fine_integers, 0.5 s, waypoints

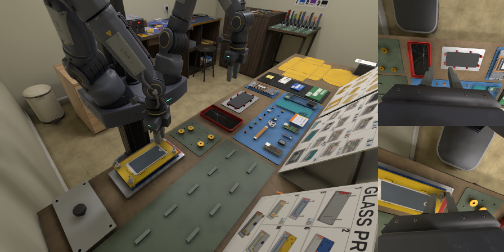R 335 -112 54, 0 0 -100, -44 90 0, 24. L 349 301 172, 0 0 -100, 1 100 0, 35. Base. Camera 755 -377 533, -54 54 -65, 70 72 1
33453,-11169,5408,7130,-30546,7,2421,34906,30113,17197,-143,-31387,40,3512,0,0,0

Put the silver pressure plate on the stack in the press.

33494,-11361,8875,7129,-30558,24,2421,34923,30116,17192,-142,-31387,26,3513,3,4,0
